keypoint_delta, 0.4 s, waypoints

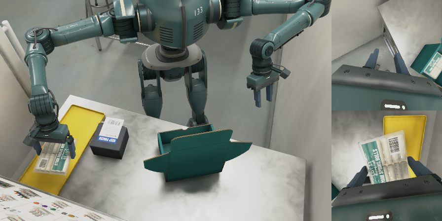R -392 864 461, -4 96 -27, -99 -1 11, 110. L 360 821 654, 21 92 -34, -85 0 -52, 44. Base. Camera 1005, -1 80 60, 100 1 0

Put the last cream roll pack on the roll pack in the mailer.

R596494509501500509509501492 L500500500
